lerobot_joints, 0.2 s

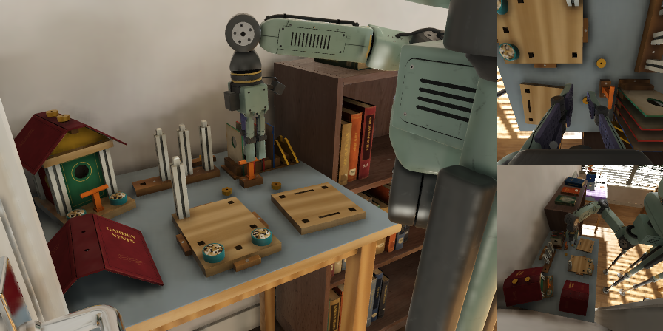R joints 52 104 -75 113 109 -100 -26, 650 42 126, -1 -3 -100, 100 -1 -1, 24. Torso joints 595. Base. Camera -29 385 432, 82 -40 -41, -46 -89 -4
{"j1.pos": 52.3, "j2.pos": 104.3, "j3.pos": -74.9, "j4.pos": 112.9, "j5.pos": 108.7, "j6.pos": -99.8, "j7.pos": -25.6, "grip.pos": 20, "t1.pos": 594.8, "forward.pos": 0.0, "left.pos": 0.0, "turn_left.pos": 0.0}

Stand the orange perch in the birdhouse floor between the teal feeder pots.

{"j1.pos": 50.6, "j2.pos": 103.4, "j3.pos": -75.7, "j4.pos": 103.0, "j5.pos": 106.1, "j6.pos": -100.9, "j7.pos": -34.4, "grip.pos": 20, "t1.pos": 594.6, "forward.pos": 0.0, "left.pos": -0.2, "turn_left.pos": 0.0}
